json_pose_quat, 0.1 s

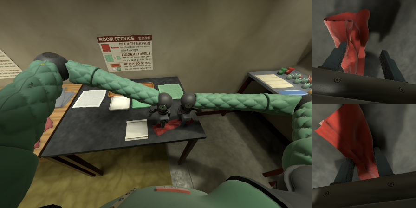R 537 -245 814, 0 0 -100, -100 1 0, 38. L 532 -100 853, 9 0 -100, 100 -1 9, 66. Base. Head -7 46. Camera 142 -14 1435, 69 -8 -72, -12 -99 0
{"right": {"position": [0.537, -0.245, 0.814], "rotation": [0.000, -0.703, 0.711, 0.001], "gripper": 0.038}, "left": {"position": [0.532, -0.100, 0.853], "rotation": [0.034, 0.710, 0.703, 0.032], "gripper": 0.066}, "base": [0.000, 0.000, 0.000], "head": [-0.122, 0.800]}

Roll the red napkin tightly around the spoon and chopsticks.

{"right": {"position": [0.537, -0.245, 0.815]}, "left": {"position": [0.532, -0.100, 0.843], "rotation": [0.012, 0.710, 0.704, 0.010]}, "head": [-0.123, 0.800]}
